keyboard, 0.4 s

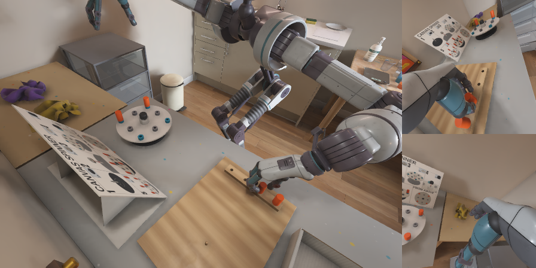R -330 245 830, 0 100 0, -88 0 -48, 119, tips 21 -14 152, 30 130 154, 6 130 155. L 237 543 298, 0 100 1, 100 0 -2, 27, tips 21 -34 153, 34 -82 154, 9 -82 154. Camera 1405, 4 72 69, 100 -6 0

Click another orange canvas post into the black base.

L> f1 x27 thumb 2 -18 -6 index -2 9 -3 middle 0 9 -4
